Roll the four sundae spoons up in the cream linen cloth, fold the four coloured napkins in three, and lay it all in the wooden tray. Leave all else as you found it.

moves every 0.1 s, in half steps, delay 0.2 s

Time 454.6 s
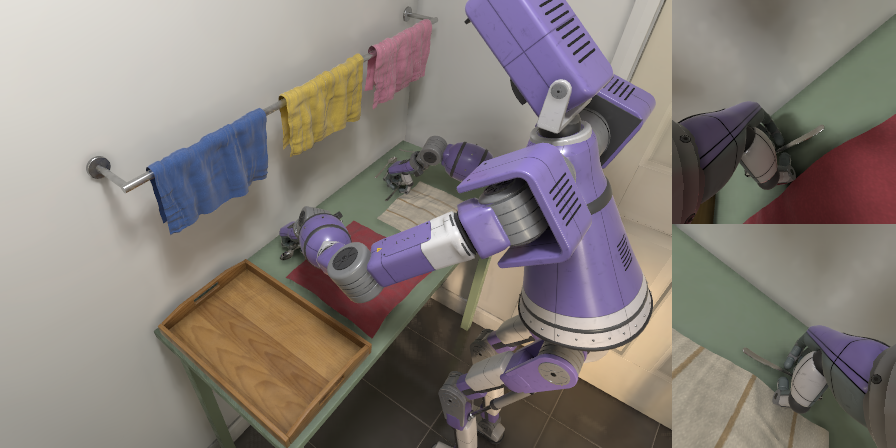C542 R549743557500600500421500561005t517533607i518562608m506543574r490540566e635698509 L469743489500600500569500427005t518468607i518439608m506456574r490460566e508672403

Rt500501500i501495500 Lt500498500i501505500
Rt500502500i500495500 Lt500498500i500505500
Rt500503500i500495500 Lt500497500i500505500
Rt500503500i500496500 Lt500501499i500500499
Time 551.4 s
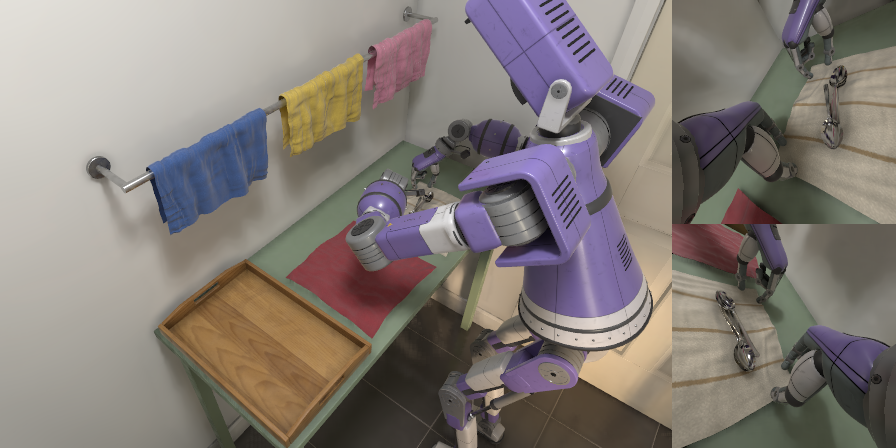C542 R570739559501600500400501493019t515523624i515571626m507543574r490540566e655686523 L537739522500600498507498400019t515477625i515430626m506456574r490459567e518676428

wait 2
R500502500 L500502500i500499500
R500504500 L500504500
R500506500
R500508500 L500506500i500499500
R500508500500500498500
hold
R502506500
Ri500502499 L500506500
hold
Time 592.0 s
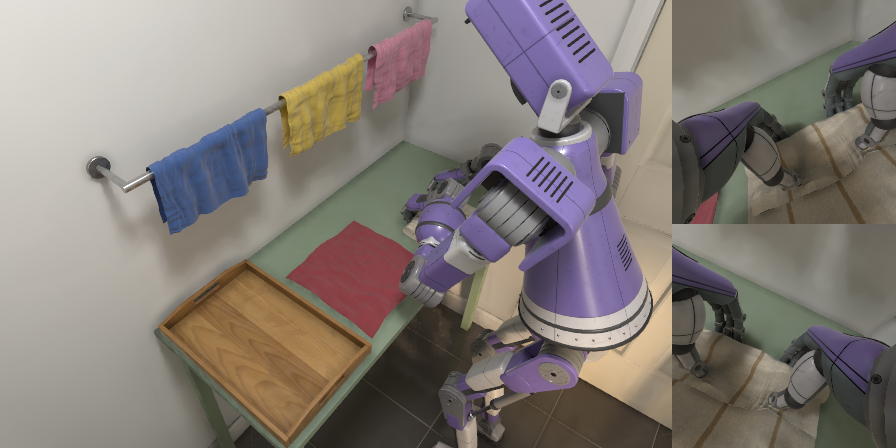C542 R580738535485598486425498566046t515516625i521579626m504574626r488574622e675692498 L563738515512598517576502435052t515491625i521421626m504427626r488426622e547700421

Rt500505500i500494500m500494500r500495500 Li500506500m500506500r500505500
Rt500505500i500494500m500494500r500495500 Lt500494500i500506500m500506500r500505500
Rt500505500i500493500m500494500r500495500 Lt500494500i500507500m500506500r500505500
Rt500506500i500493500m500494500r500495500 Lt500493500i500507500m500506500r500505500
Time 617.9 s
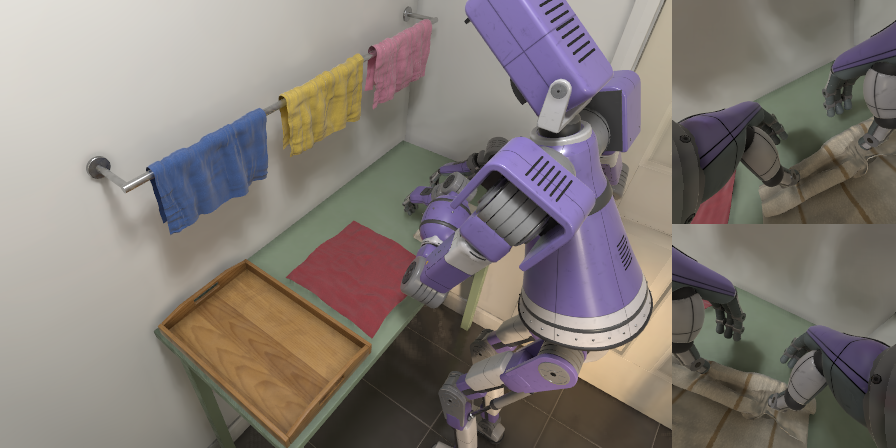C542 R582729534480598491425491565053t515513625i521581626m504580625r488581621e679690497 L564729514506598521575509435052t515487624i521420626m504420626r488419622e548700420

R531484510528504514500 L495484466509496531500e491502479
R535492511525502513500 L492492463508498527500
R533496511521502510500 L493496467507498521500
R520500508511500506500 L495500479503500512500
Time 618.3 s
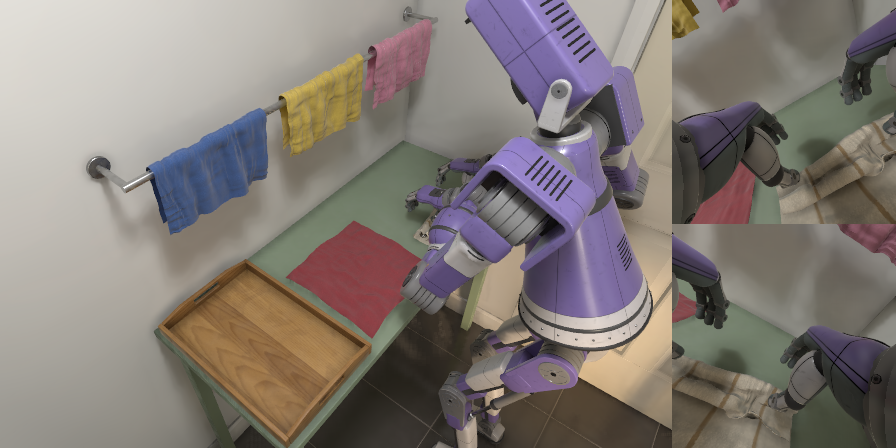C542 R586724536470595511428470563053t515513625i521581626m504580625r488581621e686688487 L562724508485595528572530438052t515487624i521420626m504420626r488419622e548701417

L498500492501500504500
R500500502
R500500500
B499500500
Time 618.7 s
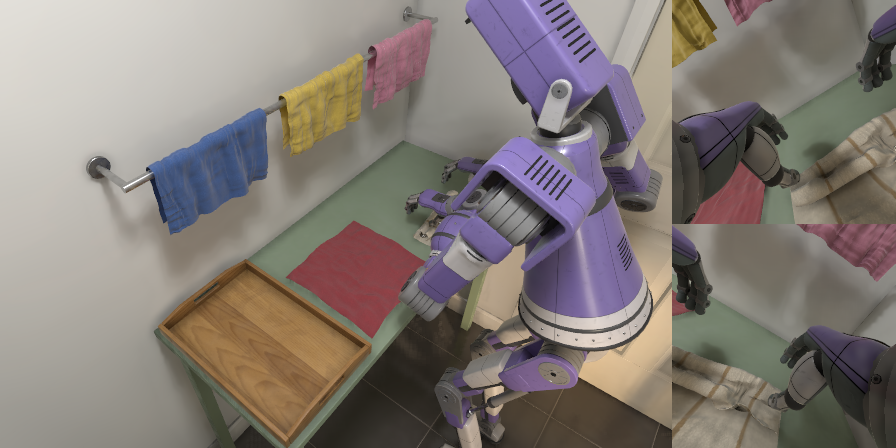C542 R590724538466592518430463560053t515513625i521581626m504580625r488581621e690686481 L561724505478592531570537439052t515487624i521420626m504420626r488419622e546701413

B491500500
B476500500
B461500500
B451500500
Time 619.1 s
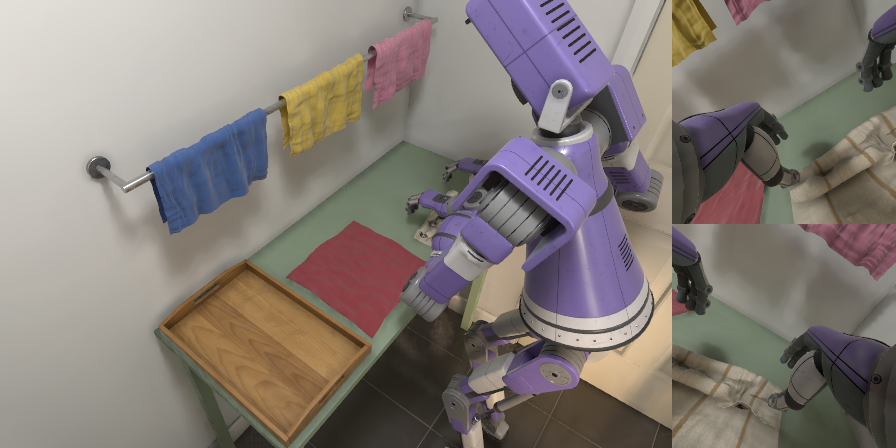C542 R591724537466593517429463561053t515513625i521581626m504580625r488581621e691686480 L562724504478593530570537439052t515487624i521420626m504420626r488419622e548701412

B450500500
B456500500
B470500500
B486500500
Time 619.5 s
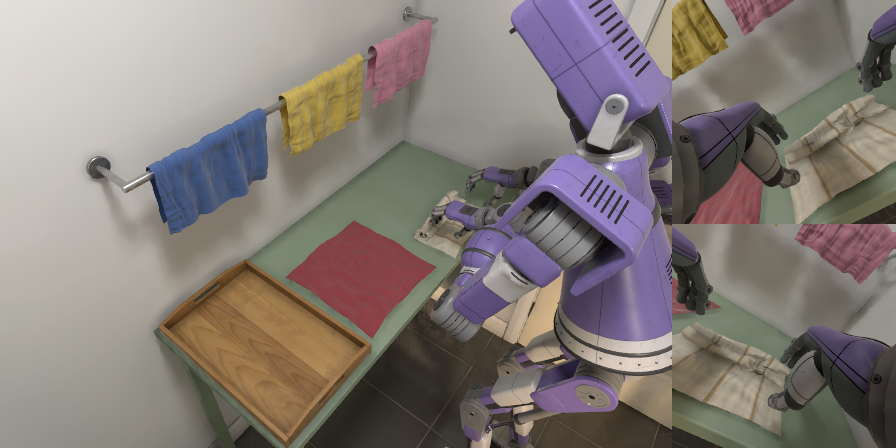C542 R608724522466592518430463560053t515513625i521581626m504580625r488581621e706686468 L579724490478592531570537439052t515487624i521420626m504420626r488419622e562701400

hold
hold
hold
hold
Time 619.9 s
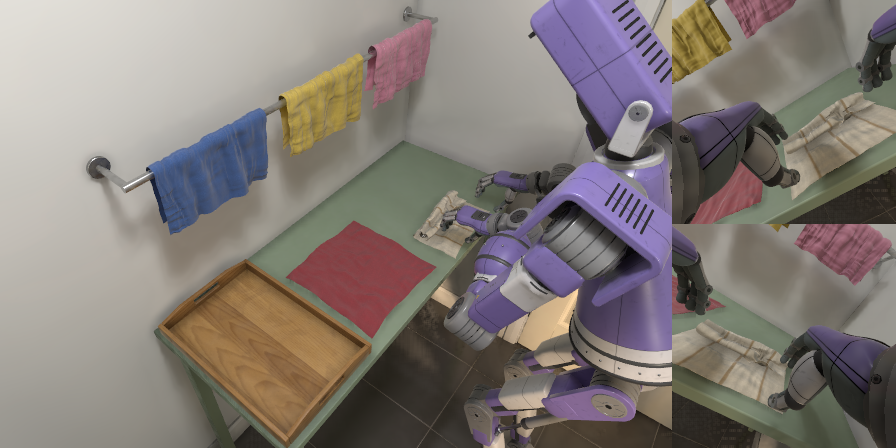C542 R612724519466592518430463560053t515513625i521581626m504580625r488581621e712686462 L583724486478592531570537439052t515487624i521420626m504420626r488419622e568701394

hold
hold
hold
R500504500t500496500i500504500m500504500r500504500 L502502500
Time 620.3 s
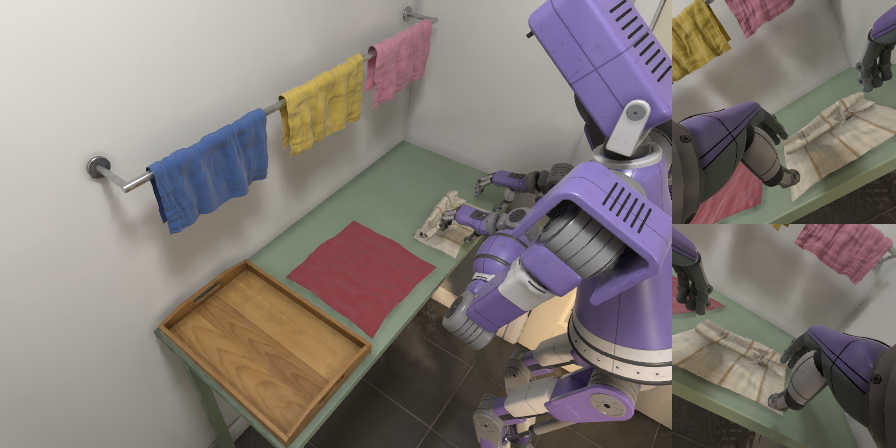C542 R612724519466592518430463560053t515513625i521581626m504580625r488581621e712686463 L583724486478593531570537439052t515487624i521420626m504420626r488419622e568701395

R502506498 L503506497500500502500
R503512497502500502500 L505512495502500502500
R505520495503500503500 L505518493503500503500
R505526495503500505500 L507524492505500505500
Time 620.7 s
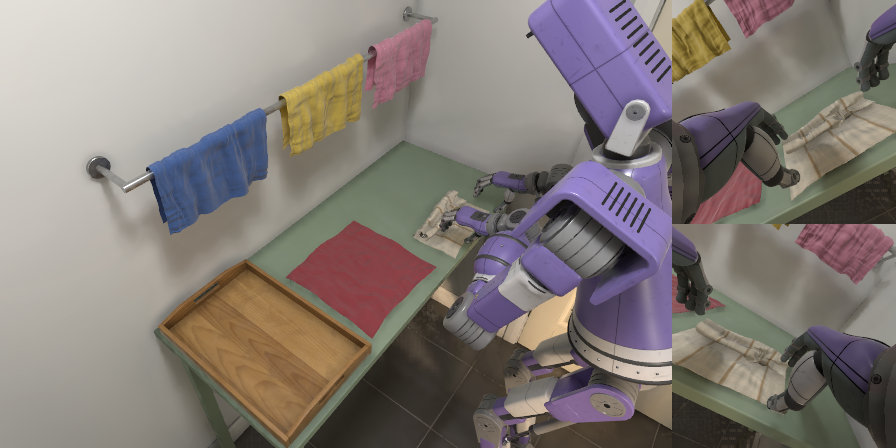C542 R612725519466592518430462560059t515510625i521584626m504584625r488584621e712686462 L583725486477592531570538439052t515487624i521420626m504420626r488419622e568702394

R505528495505500505500 L510528492505500505500
R505530495505500505500 L510530492505500505500
R505530495506500507500 L508528492506500507500
R503528497506502507500 L509528494506500507500
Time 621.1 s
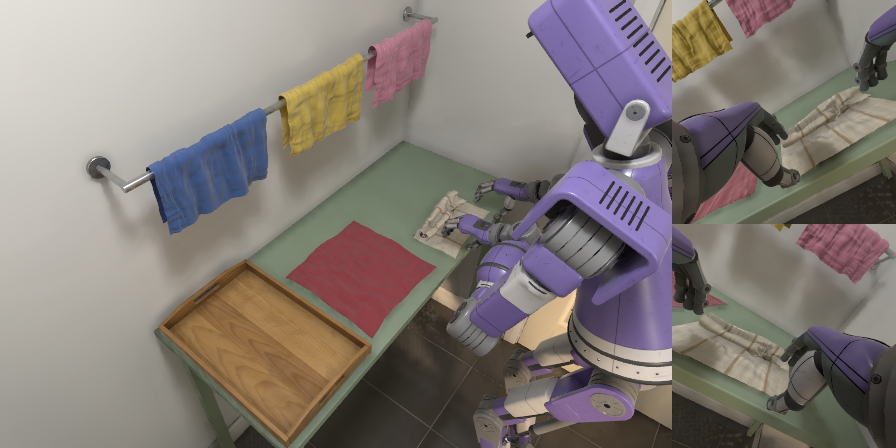C542 R613730518463590521431458559060t515509625i521584626m504584625r488585621e712686458 L585730484474590534569542441052t515487624i521420626m504420626r488419622e570703392

R503526497505502505500 L505524495505500505500
R502524498503500505500 L503522497505500503500e500500500
R500522498503500503500 L500522500503500503500
R498520502502500502500 L498520502
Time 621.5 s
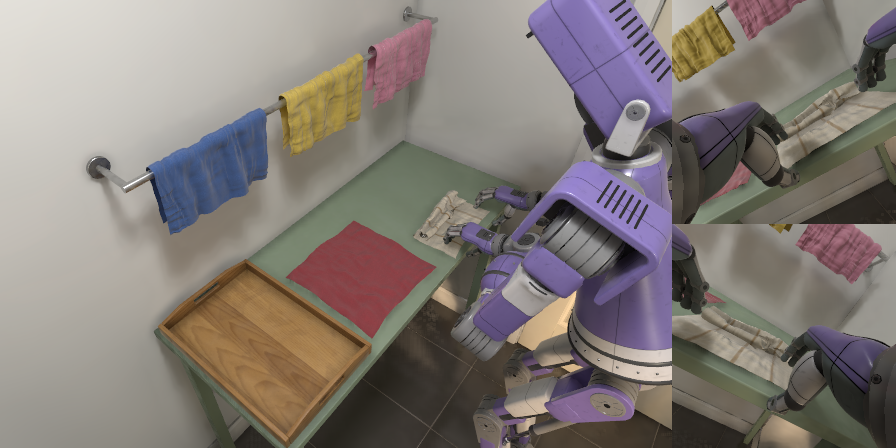C542 R613736517459588525434453558060t515509625i521585626m504584625r488585621e710688453 L586735483470588538566548442052t515487624i521420626m504420626r488419622e572704389

R498518502 L498520500500500502500
R498516502500500502500 L498516500
R500514500 L500514502
R500512500 L500510502
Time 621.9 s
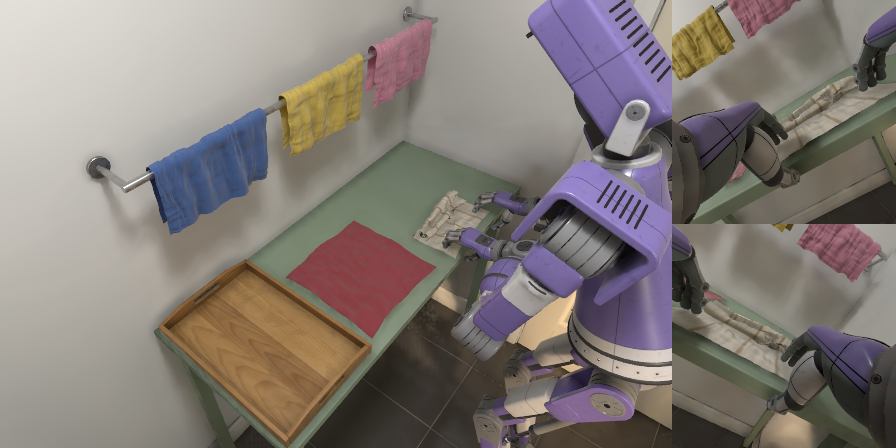C542 R613740518457587526434451557060t515509625i521585626m504584625r488585621e709689452 L586740483468587539566550443052t515487624i521420626m504420626r488419622e572704390

R500508500 L500508500
R500506500 L500508500
R500506500 L500506500
R500504500 L500504500
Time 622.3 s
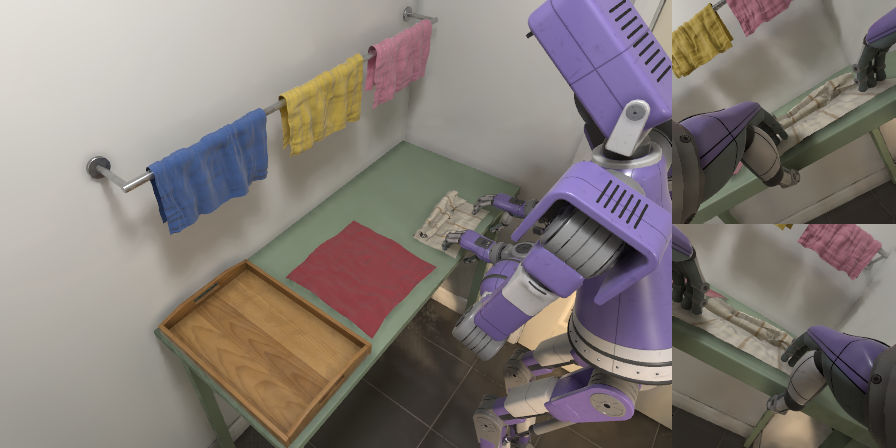C542 R613743518457586526435450557060t515509625i521585626m504584625r488585621e708690452 L586742484468587539566549443052t515487624i521420626m504420626r488419622e573704390

R500502500
hold
hold
hold
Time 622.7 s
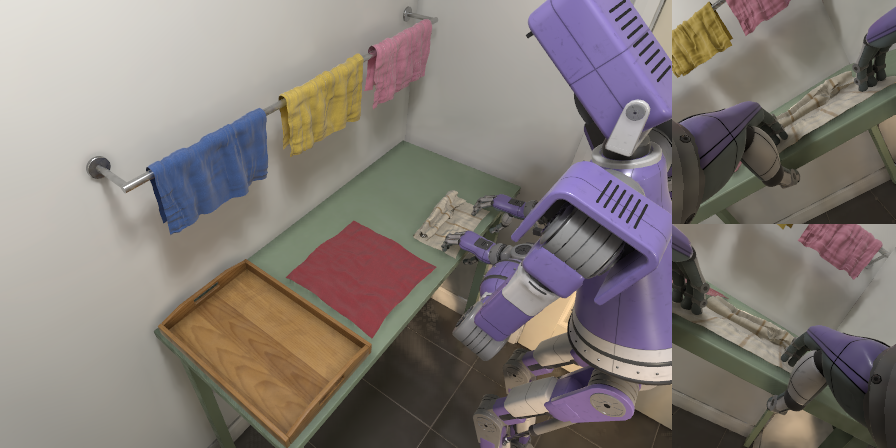C542 R613743518457586526435450557060t515509625i521585626m504584625r488585621e708690452 L586743484468587539566549443052t515487624i521420626m504420626r488419622e573704390

R500502500 L500502500
R500504500 L500504500
hold
hold
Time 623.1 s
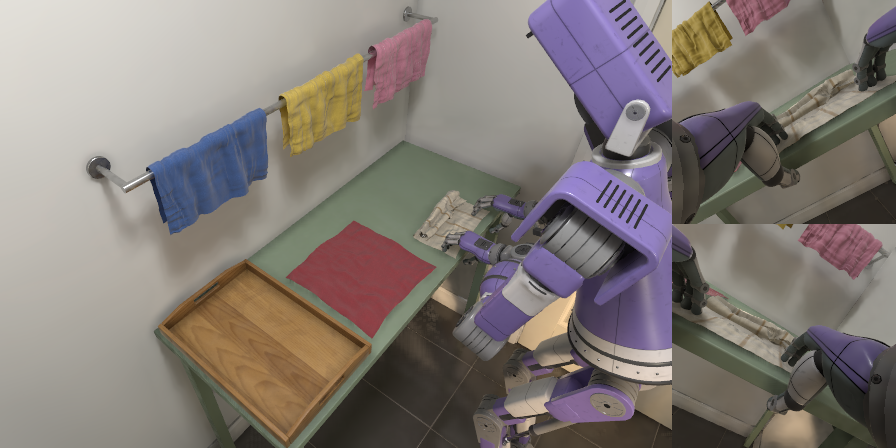C542 R613743518457586526435450557060t515509625i521585626m504585625r488585621e708690452 L586743484468587539566550443052t515487624i521420626m504420625r488419622e573704390

Rm499499501 L500502500500500500500
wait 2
R503500497t500503500i500498500m500497500r500497500 L502498498t500497500i500503500m500503500r500503500
R507498494t500508500i500492500m500491500r500492500 L505496495t500491500i500509500m500509500r500508500
R507496494t500511500i500488500m500488500r500488500 L505494495t500488500i500512500m500512500r500512500
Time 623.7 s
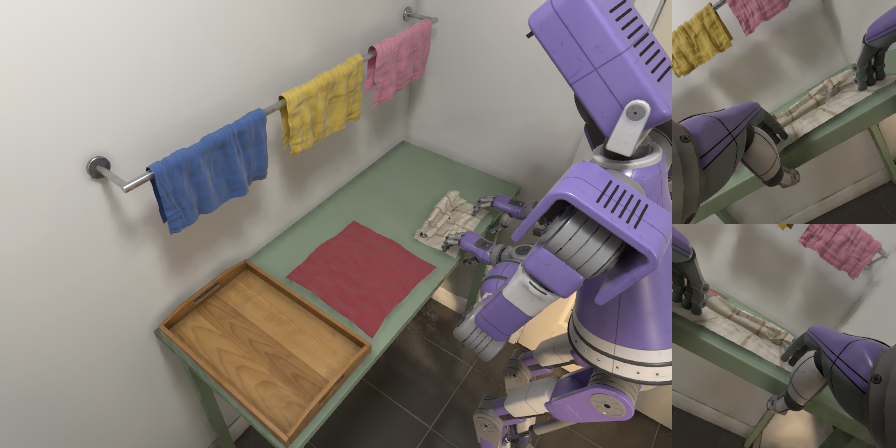C542 R613743518456586526435450557061t515509625i521584626m504586626r488585621e708690452 L586743483468586539565550443052t515487624i521420626m504419625r488419622e573704390

R507496494500500500500t500511500i500488500m500487500r500488500 L505496497t500489500i500511500m500513500r500512500
R507500494t500510500i500488500m500487499r500489500 L505498497t500497500m500506499r500506500
R505500497t500509500i500494500m500499499r500495500 L505500495t500502500i500501500m500503499r500504500
R505500497t500500499i500498500m500497499r500496500 L503500495t500496499i500504499m500504498r500505500
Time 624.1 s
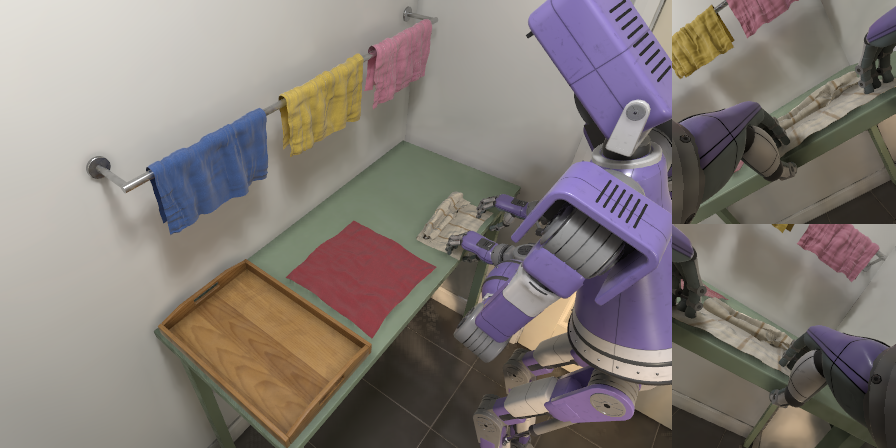C542 R614742516456586526435450557039t515520625i521571626m504577626r488571622e709689451 L587742482468586539565550443030t515475624i521433626m504428627r488432622e573704389

R505500497t500506498i500494499m500495499r500495500 L503498497t500492499i500505499m500505499
R505500495t500507498m500494499 Lt500491498i500506498
R505500495 Lt501492498i500505499m500503500r500504499
R503500497i499496499m500497500r500496499 Lt500503501i500498501m500499501r500499499
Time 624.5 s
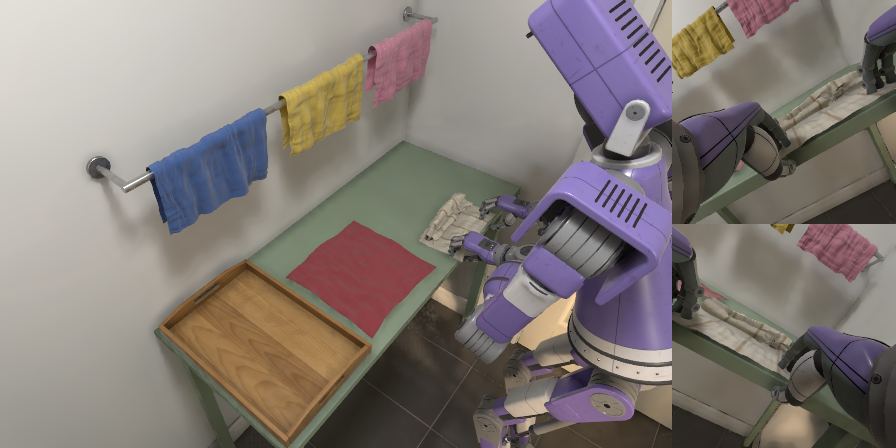C542 R615742516456586526435450557027t515526624i521566626m504571625r488567622e710688450 L588741482468586539565550443020t515470624i521437625m504433625r487436622e574704388

Rt500502500 Lt500501501i500499501m501500500r500503499
Rt500503500i500496499m500498500r500497500 Lt500497500i500502500m500502500r500503500
R502502500t500497501i500503500m500498500r500502500 Lt500502501i500497500m500502500r500497500
Rt500499501i500499500m500499500r500498500 Li500496500
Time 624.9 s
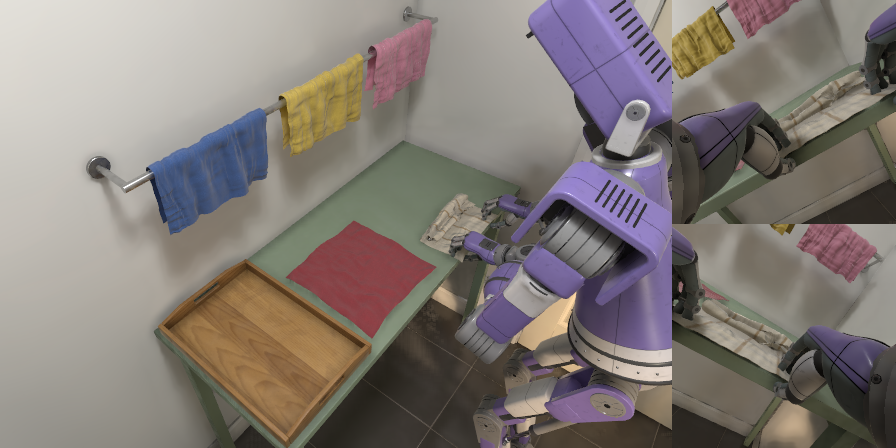C542 R616741515456586526435450557019t515531623i521563625m504568625r488564622e710688450 L588741481468586539565550443019t515469624i521438625m504433625r487438621e574704388

R500502500t500503500i500497500m500498500r500496500 Lt499504501r500495500
Lt500502500r500498500
R500500500t500498500i500503500r500503499 L500500500m500502500
Rt500496501i500505501m500498500 Lr500501500
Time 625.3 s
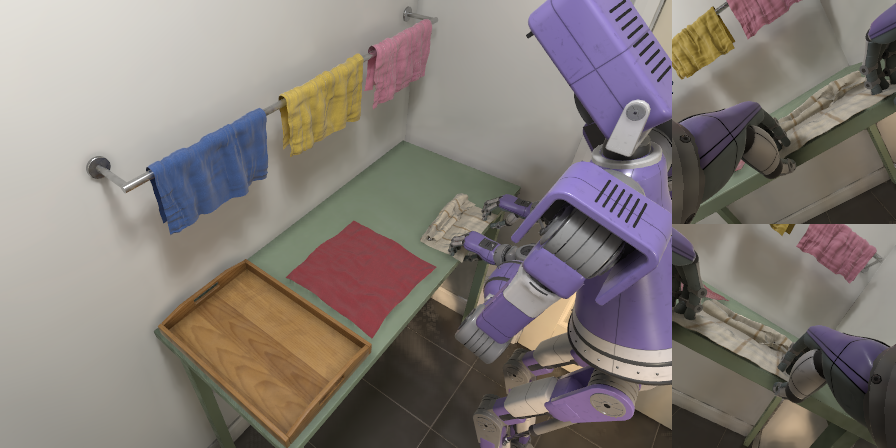C542 R616741515456586526435450557018t515531624i521561625m504567625r487563622e711687450 L588741482468586539565550443022t515471625i521435625m504434625r487434621e574704388

Rt500496501r500504499
Ri500502500r500501500
Rm501498500
Rt500501500m501497500 Lm500502499
R500502500t500501500
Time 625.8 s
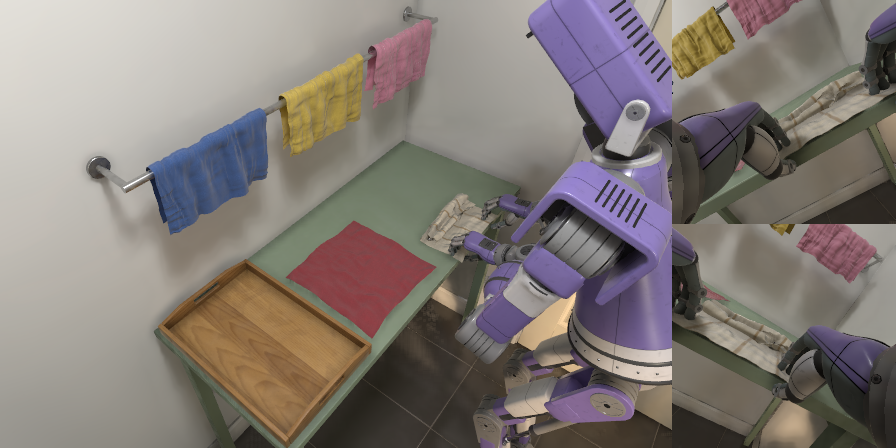C542 R616741515456586526435450557023t515528625i521566625m504566626r487566621e711687449 L588741481468586539565550443023t515472624i521434625m504434626r487434621e574704388

R500504500500500500500i500499500 L500502500
R503506497503500505500 L503504497503500505500m500502500
R508508492508500510500m499497499 L507506494511500512500
R510510490514500515500 L510508492514500515500
R512510489516500519500 L512508489516500519500
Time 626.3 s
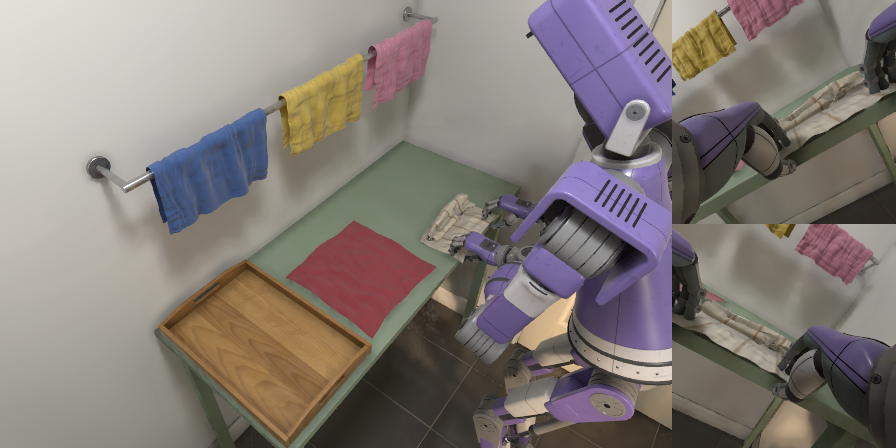C542 R616741515454584528436447556022t515528625i521565625m505566626r487566621e711687449 L588741481466585541564553444023t515472624i521434625m504434626r487434621e574704388

R512510489516500519500 L514508489516500519500
R512508491514500517500m500496498 L512508491516500517500
R507506494511500512500 L507506494511500512500m501503499
hold
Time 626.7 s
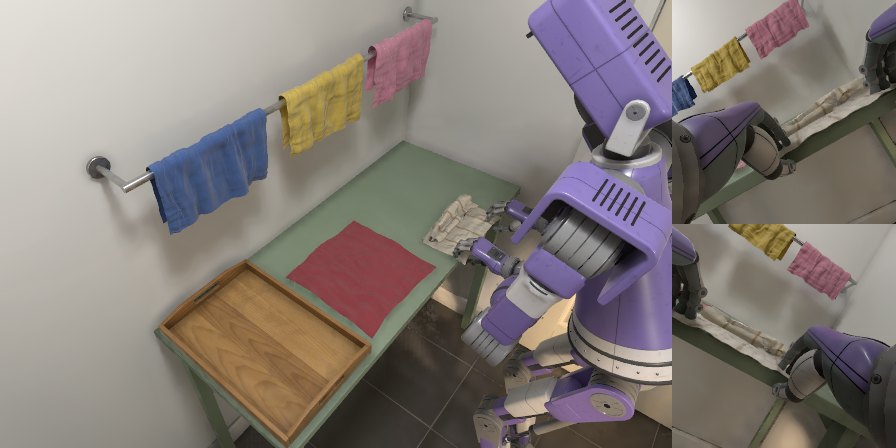C542 R618742513444574537444433548022t515529625i521565625m504566626r487566621e709688443 L590742479455574550556567451023t515472624i521434625m504434626r487434621e577705387

R500502500m501497499 L502500500
hold
Lm500503498
Rt500502500 Lt500499500m499504499r500501500
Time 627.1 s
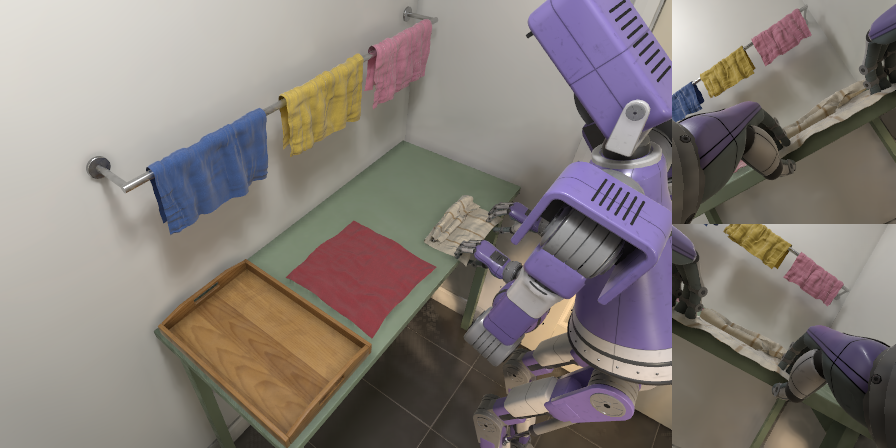C542 R619742513441570540447429546021t515528625i521565625m504565625r487566621e708689442 L591742479452570553553571454022t515472624i521434625m505435626r487434621e579706388

R498498500t500506499i500496500m500495500r500496500 L498498502t500495500i500504500m499501500r500505500
R497494503m500496500 L495494503m500499500
R497494503t500505500i500495500m500496500r500496500 L495492503t500496500i500504500r500505500
R497494503i500495500m500495500r500496500 L497494503t500496500i500504500m500499500r500505500
